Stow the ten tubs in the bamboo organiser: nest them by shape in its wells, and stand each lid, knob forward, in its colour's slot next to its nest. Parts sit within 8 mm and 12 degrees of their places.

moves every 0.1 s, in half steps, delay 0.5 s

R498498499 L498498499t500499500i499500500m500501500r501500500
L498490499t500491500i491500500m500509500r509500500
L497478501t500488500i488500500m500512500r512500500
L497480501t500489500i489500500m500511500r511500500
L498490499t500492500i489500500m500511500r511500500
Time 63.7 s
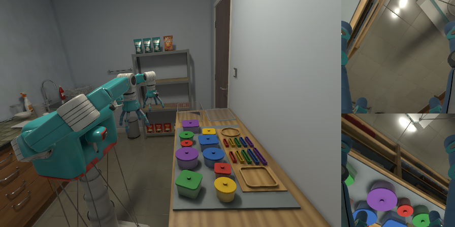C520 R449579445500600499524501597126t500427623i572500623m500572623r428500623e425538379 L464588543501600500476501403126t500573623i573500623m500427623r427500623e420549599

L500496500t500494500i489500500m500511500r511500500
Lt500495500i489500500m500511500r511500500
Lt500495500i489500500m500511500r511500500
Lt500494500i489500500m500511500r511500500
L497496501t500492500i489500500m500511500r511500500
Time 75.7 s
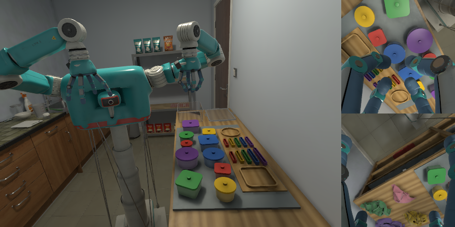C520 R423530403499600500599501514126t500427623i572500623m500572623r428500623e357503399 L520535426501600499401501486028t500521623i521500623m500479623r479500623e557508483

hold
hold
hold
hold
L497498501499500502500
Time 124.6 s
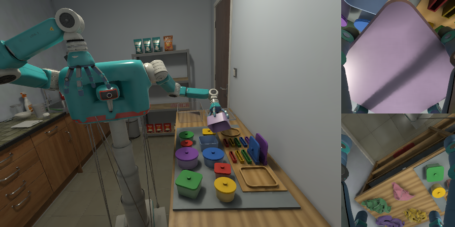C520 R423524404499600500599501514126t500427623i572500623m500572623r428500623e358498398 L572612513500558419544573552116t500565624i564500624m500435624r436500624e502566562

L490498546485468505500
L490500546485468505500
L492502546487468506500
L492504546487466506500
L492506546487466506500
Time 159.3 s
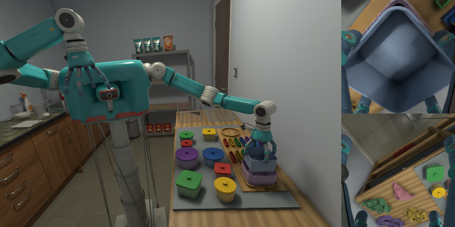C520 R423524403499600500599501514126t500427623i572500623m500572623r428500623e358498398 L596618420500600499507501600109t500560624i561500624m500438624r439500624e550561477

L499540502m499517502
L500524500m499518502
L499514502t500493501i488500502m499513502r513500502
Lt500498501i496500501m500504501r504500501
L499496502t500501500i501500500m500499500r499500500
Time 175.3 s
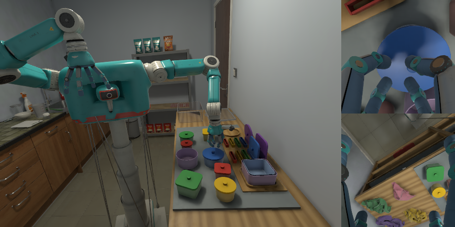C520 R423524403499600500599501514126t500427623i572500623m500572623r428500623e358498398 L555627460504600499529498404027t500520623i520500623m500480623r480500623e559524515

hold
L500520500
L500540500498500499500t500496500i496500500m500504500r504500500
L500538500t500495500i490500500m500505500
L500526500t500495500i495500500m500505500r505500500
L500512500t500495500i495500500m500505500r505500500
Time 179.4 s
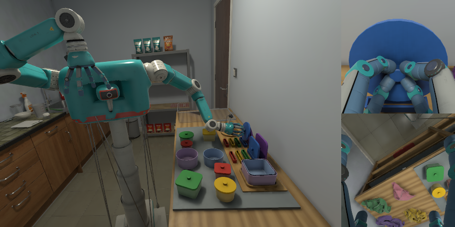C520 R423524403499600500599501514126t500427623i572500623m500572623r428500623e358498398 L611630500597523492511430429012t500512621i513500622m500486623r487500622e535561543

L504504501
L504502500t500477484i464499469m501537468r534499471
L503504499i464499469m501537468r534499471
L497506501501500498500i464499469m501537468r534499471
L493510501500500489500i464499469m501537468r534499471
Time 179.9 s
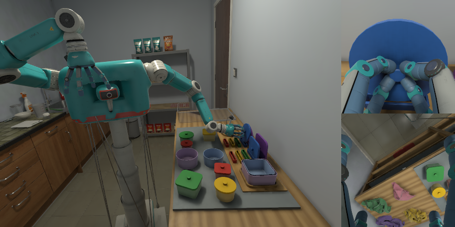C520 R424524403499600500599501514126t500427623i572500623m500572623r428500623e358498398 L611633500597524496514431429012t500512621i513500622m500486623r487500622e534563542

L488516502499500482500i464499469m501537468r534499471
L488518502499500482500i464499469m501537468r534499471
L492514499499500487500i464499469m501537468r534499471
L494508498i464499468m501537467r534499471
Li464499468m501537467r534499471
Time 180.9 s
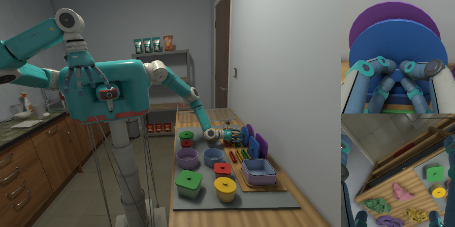C520 R423524404499600500599501514126t500427623i572500623m500572623r428500623e358498398 L609639500599512496506429430012t500512621i513500622m500486623r487500622e530573536

L495496502t500502500i502500500m500498500r498500500
L493496501t500503500i503500500m500497500r497500500
L482496501t500503500i503500500m500497500
L469490503t500503500r498500500
L467470506502502505500t500501500
L468454509504502512500t500501500i502500500r498500500
L458460513506504522500t500502501i502500500m500499500r498500500
L441474517508508529500t500503501i503500500
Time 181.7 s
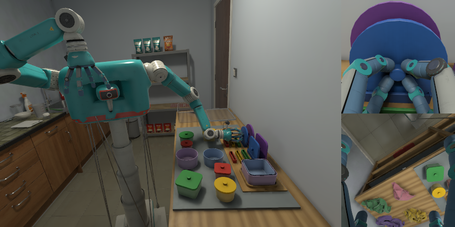C520 R423524403499600500599501514126t500427623i572500623m500572623r428500623e358498398 L608638500599512496506429430018t500515622i515500622m500483623r484500623e530573537

L432482520508510533500i502500501m500499500
L432486520510510534500
L432488518510510534500
L432488520509508536500t500501500r499500500
L432488518509508536500
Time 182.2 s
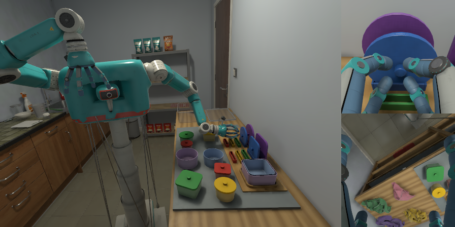C520 R423524404499600500599501514126t500427623i572500623m500572623r428500623e358498398 L599632502597522494511432428024t500518622i518500622m500481623r481500623e530562547

L433488516508510533500e522430498
L440490515507508531500e560424453
L446494515508506527500e582424419
L448492516508508527500e574432407
L442492515507508531500e557442411
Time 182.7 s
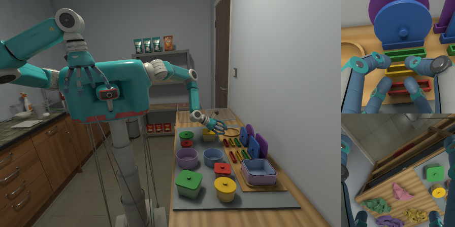C520 R423524404499600500599501514126t500427623i572500623m500572623r428500623e358498398 L577629508582556489526446420027t500520623i520500623m500480623r480500623e533538557

L434492519510508534500e542450422
L434492519509508536500e528464430
L434496519509508536500e524470436
L435496517509510536500e516476448
L433496516509510536500e512486455
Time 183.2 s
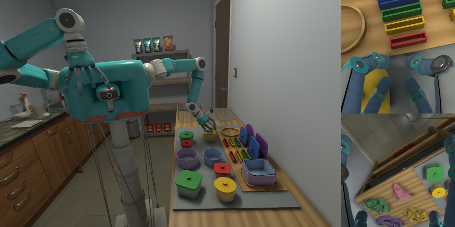C520 R424524403499600500599501514126t500427623i572500623m500572623r428500623e358498398 L562628511565575488531460414027t500521623i520500623m500480623r479500623e547522543

L432498518510510534500e510492463
L435500517510510534500e507496473
L433500516509508536500e506496481
L438502516508508533500e504502489
L447506513506508528500e503510499
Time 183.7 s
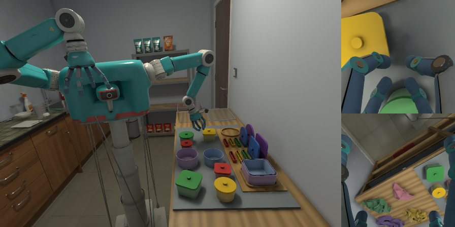C520 R424524403499600500599501514126t500427623i572500623m500572623r428500623e358498398 L543627517535593492534479408027t500521623i520500623m500480623r479500623e555512525

L461506510505504519500
L483502506503502510500
hold
hold
hold
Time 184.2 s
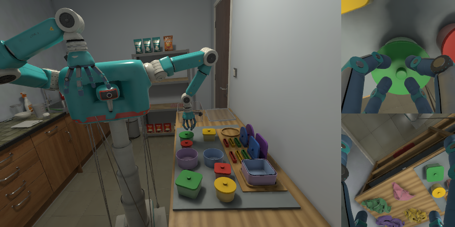C520 R423524403499600500599501514126t500427623i572500623m500572623r428500623e358498398 L523628522501600500529500404028t500521623i520500623m500480623r479500623e557512518

hold
L500524504
L500546506t500497501i495500500m500505500r503500501
L499544504t500490501i494500500r510500501
L499528502t500494500m500506500r507500500
L498514499t500494499i494500499m500506499r507500499
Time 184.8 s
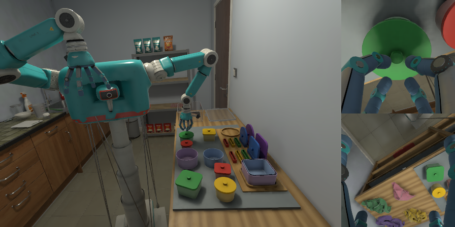C520 R423524403499600500599501514126t500427623i572500623m500572623r428500623e358498398 L519629523494600502527503404028t500521623i520500623m500480623r479500623e557512518

L499504502501500498500t500495498i494500497m500507497r508500496
Lt500486493i482500490m500520489r520500489
L499502502t500479486i471500480m500530478r530500478
L499496502t500477485i469500477m500533475r533500475
L503486503500500500500t500478485
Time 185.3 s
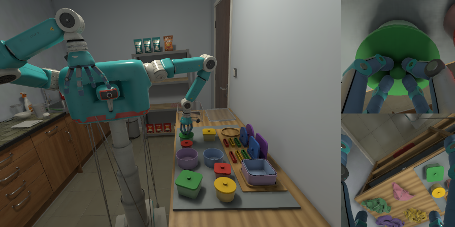C520 R424524404499600500599501514126t500427623i572500623m500572623r428500623e358498398 L519638523494600501527503404017t500514624i516500623m500483624r485500624e556520524

L522468511497498492500t500478485i469500476m500534474r532500475
L544454520494496483500
L562458527493492474500e503460477
L575470528491490468500e501480481
L582476522488490465500e502486490
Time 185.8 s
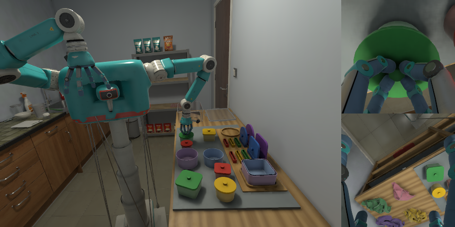C520 R423524404499600500599501514126t500427623i572500623m500572623r428500623e358498398 L519638523495600501527503404013t500511622i513500622m500485623r487500623e556521524

L581476520488490465500e500494494
L579478512491490464500e501496496
L577480507491490464500e500504500
L575480502490490466500
L573482495490492466500
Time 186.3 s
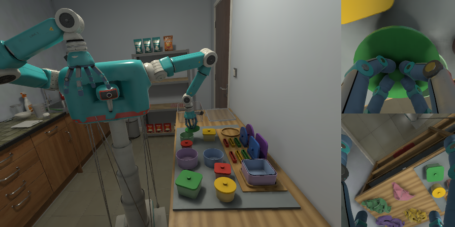C520 R423524403499600500599501514126t500427623i572500623m500572623r428500623e358498398 L532629528514599496532492405013t500511622i513500622m500485623r487500623e556512519

L572484488491492464500
L569488483491490464500
L569498478490490466500
L568508471490490466500
L566514464491490464500
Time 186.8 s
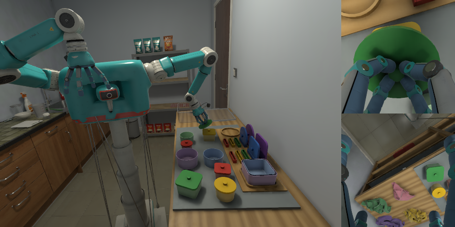C520 R423524403499600500599501514126t500427623i572500623m500572623r428500623e358498398 L555623531545588489535471411013t500511622i513500622m500485623r487500623e557511518

L565516457491490464500
L563518452490490466500
L560518447490492466500e490568520
L560520438490492466500
L556522436489490468500
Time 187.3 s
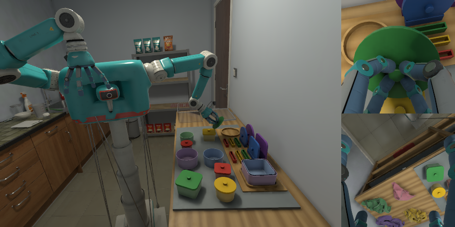C520 R423524403499600500599501514126t500427623i572500623m500572623r428500623e358498398 L577622524575565487529450418013t500511622i513500622m500485623r487500623e556520523

L546530445492492473500
L532534457495494481500
L516522476497498490500
Li468499475m500534473r532499475
Li468499475r532499475
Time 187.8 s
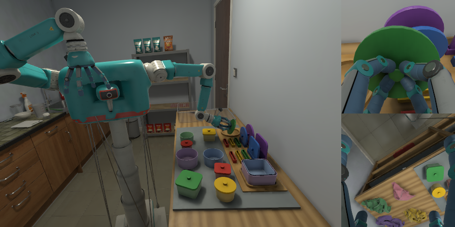C520 R423524403499600500599501514126t500427623i572500623m500572623r428500623e358498398 L593626510592539490518436425013t500511622i513500622m500485623r487500623e555534526

Li468499475r532499475
L500500500500500500500i468499475r532499475
L498506499502498501500i468499475r532499475
L496512499504496501500i468499475r532499475
L498512499i468499475r532499475
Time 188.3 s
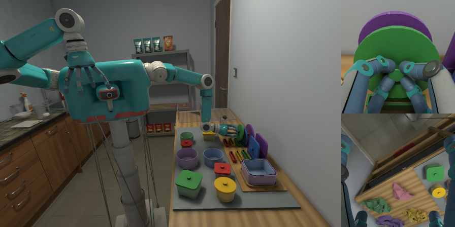C520 R424524403499600500599501514126t500427623i572500623m500572623r428500623e358498398 L601632501597524493512430429013t500511622i513500622m500485623r487500623e551549524

L500508500500498500500i468499475r532499476
L504504501i468499475r532499476
L506502502i468499475r532499476
L502504501i468499475r532499476
L497506501500500496500i468499475m501534473r531498476
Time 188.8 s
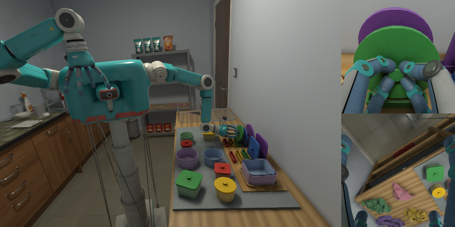C520 R423524403499600500599501514126t500427623i572500623m500572623r428500623e358498398 L601634501597524494513431428013t500511622i513500622m500485623r487500623e551551524

L491512501499500487500i468498475m501534473r531498476
L487518501499500482500i468498475m501534473r531498476
L491514501499500487500i468498475m501534473r531498476
L495504502i468498475r531498476
Li468498475m501535472r531498476
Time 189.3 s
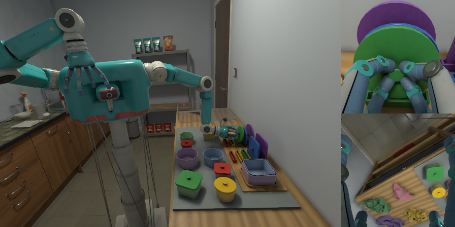C520 R423524403499600500599501514126t500427623i572500623m500572623r428500623e358498398 L601636501597524495514431428013t500511622i513500622m500485623r487500623e550553524

Li468498475m501535472r531498476
Lt500483490i474499483m501528481r525498484
Lt500494497i490499495m500511495r509499495
L496496500t500501500i501500500m500499500r499500500
L496496500t500502500i502500500m500498500r498500500
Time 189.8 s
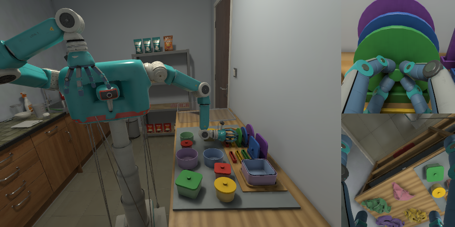C520 R424524403499600500599501514126t500427623i572500623m500572623r428500623e358498398 L600639501599514495506430429013t500511622i513500622m500485623r488500623e546562523

L493496501t500503500i503500500m500497500r498500500
L482494501t500504499i504500499m500497499r497500499
L471488501t500507500i505500500m500496499r495500499
L476470501m500497500
L485446500m500499500r497500500
L480426501t500501501
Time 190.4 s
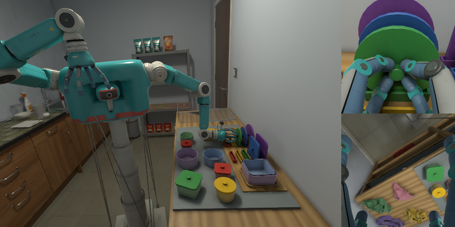C520 R423524403499600500599501514126t500427623i572500623m500572623r428500623e358498398 L599639501599514495506430429018t500513623i516500623m500482624r485500623e546561523

L470414501
L461410500
L460414499
L462426498
L470444499
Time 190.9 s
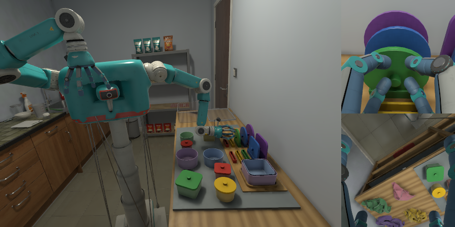C520 R423524403499600500599501514126t500427623i572500623m500572623r428500623e358498398 L593630501599514495506430429028t500520622i520500623m500479623r480500623e548556525

L483468500
hold
hold
hold
hold
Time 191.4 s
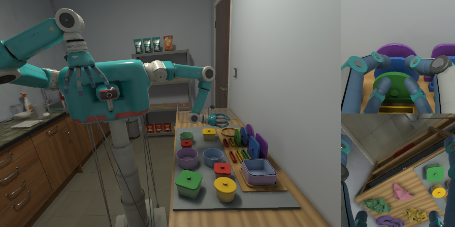C520 R423524403499600500599501514126t500427623i572500623m500572623r428500623e358498398 L583609501599515495507430429028t500520623i521500623m500479623r480500623e554537526

L503500497502498501500
L507508488504494501500
L515518474506488502500
L520526461507480505500
L522534444509474510500
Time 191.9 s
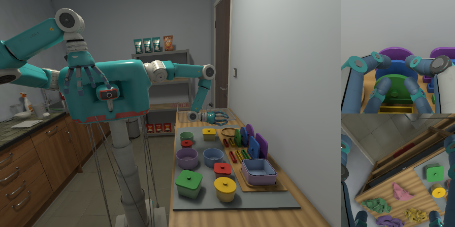C520 R423524403499600500599501514126t500427623i572500623m500572623r428500623e358498398 L581607500599514495506430429028t500520623i521500623m500479623r480500623e555535525

L518540428510470519500e495558470
L512546412509466532500e492564462
L501550395508468544500e491566447
L487548376504472555500e488564433
L468544360496480568500e486560423
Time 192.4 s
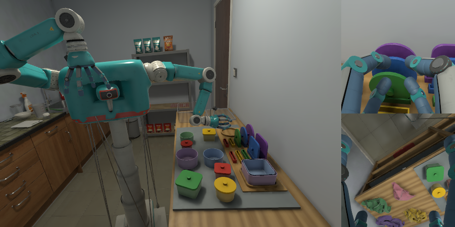C520 R423524404499600500599501514126t500427623i572500623m500572623r428500623e358498398 L585611494598517507517434427028t500520623i521500623m500479623r480500623e555540523

L450534346491490576500e482554417
L432520337483500579500e479546412
L422502335477508579500e478534411
L415486341472516575500e478526416
L415472353470520568500e478518422
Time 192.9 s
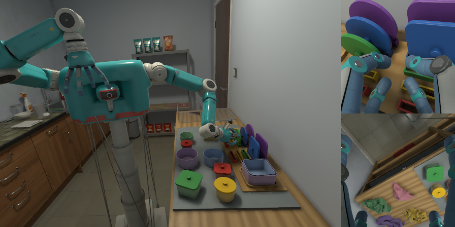C520 R424524403499600500599501514126t500427623i572500623m500572623r428500623e358498398 L585625465578551535560454434028t500520623i521500623m500479623r480500623e552557510

L422462374471520557500e478512433
L433460398473518545500e480506447
L451466429479514530500e487502462
L472478463487510516500e493502480
L488488487494504509500
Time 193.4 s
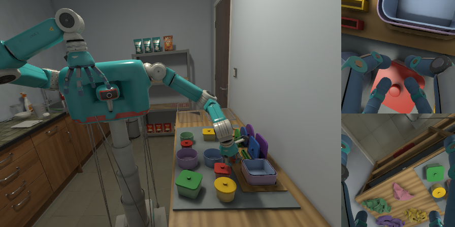C520 R423524403499600500599501514126t500427623i572500623m500572623r428500623e358498398 L563628420524595518574494434028t500520623i521500623m500479623r480500623e547568486

hold
hold
hold
hold
hold
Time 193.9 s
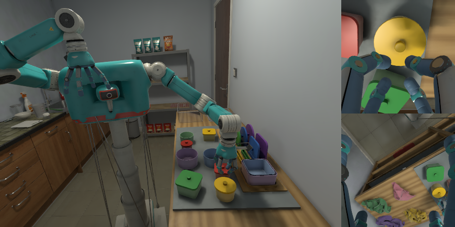C520 R423524403499600500599501514126t500427623i572500623m500572623r428500623e358498398 L549620399493600499565503424028t500520623i521500623m500479623r480500623e542570472

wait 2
L504524501
L504552500499500497500
L504562501
L504558501t500495500i497500501m500504500r503500501
L500544500i490500501m500510500r509500501
L500528500t500495500m500510500r507500500
L499512502t500495500i494500500m500505500r506500500
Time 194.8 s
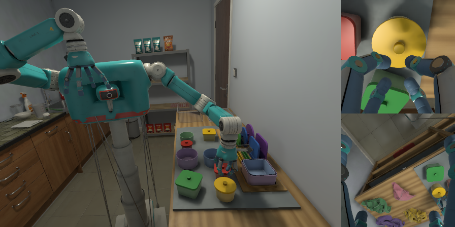C520 R423524403499600500599501514126t500427623i572500623m500572623r428500623e358498398 L549626399494600498565503424028t500520623i521500623m500479623r480500623e541572472

Lt500495497i492500496m500507496r509500496
L499504502t500484491i478500486m500522486r524500485
L499502502t500476483i467500473m500533474r535500472
L499494502i467500473m500533474r535500471
L502484505t500475482i466500471m500534471r537500468
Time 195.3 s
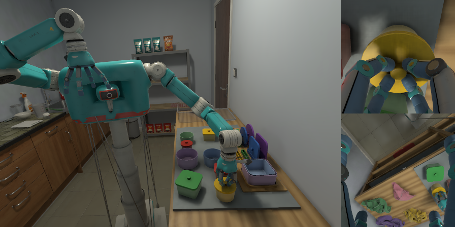C520 R423524403499600500599501514126t500427623i572500623m500572623r428500623e358498398 L550636398494600498565502424017t500516624i514500624m500485624r484500624e538574470

L517468516499498493500t500475481i465500470m500535470r538500467
L535458531497498486500
L554464552498500478500
L567476564499500471500t500475481r538500466
L569480571500500468500e525484571
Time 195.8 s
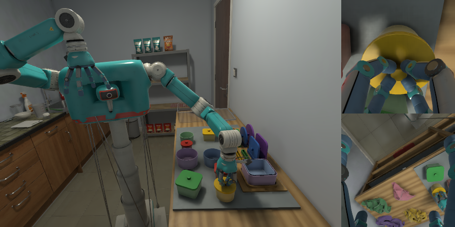C520 R423524403499600500599501514126t500427623i572500623m500572623r428500623e358498398 L550636399494600498565502424013t500513622i512500622m500487622r486500623e538574471

L565480574498500467500e521482575
L564482577498500467500e520476579
L560482582499498465500e515474580
L554484584499498465500
L549484587497500464500
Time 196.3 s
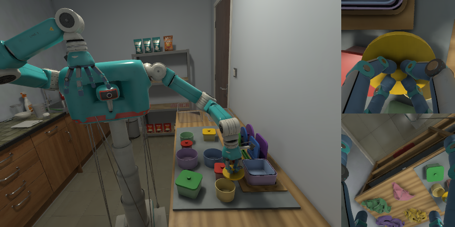C520 R424524403499600500599501514126t500427623i572500623m500572623r428500623e358498398 L563629410514599497565488425012t500513622i512500622m500487622r486500623e545570482

L543486591497500464500
L538486593499500465500e494474579
L534488593499500465500
L528488596497500464500
L521488597497498464500i466500472m499535470
